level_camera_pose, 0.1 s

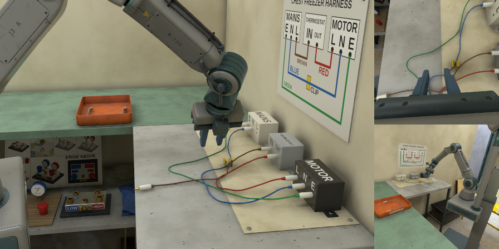R 59 351 896, -10 85 52, 98 -1 20, 30. Camera 444, 0 33 95, 100 0 0
R515588474490585552598499520030

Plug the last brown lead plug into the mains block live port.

R511588471481585550593500536030
